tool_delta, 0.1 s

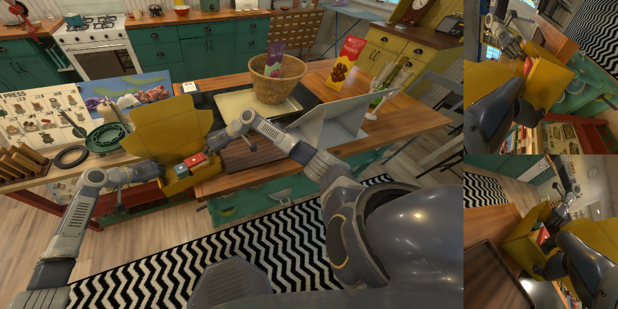R -85 574 468, -35 90 25, -81 -16 -56, 16, tips 15 32 125, 23 62 126, 6 64 125, -10 40 66, -22 39 59. L -312 614 369, 0 90 44, -92 18 -36, 4, tips 11 -37 121, 20 -56 124, 4 -55 126, -13 -55 122, -29 -56 110. Base. Head -17 51. Camera 637, 0 78 62, 100 0 0

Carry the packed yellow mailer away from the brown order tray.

R497501492500500500490t500505500i500494500m500495500r500500500l500500500 L497498492500500500496t500479491i500513494m500507497r501504498l500502499 B500500500
